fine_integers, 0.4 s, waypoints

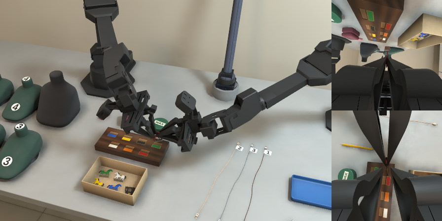R 421 -152 896, -10 40 -91, 99 11 -6, 14. L 419 -126 899, 6 -91 -41, 99 9 -5, 1. Camera 1137 121 1583, -75 -24 -62, -30 95 -1
42130,-15196,89594,-18647,-20473,-3298,1435,41948,-12630,89917,14146,16058,-9687,106

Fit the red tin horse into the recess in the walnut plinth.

42025,-15186,89396,-18639,-20473,-3260,535,41945,-12629,89914,14144,16063,-9691,0
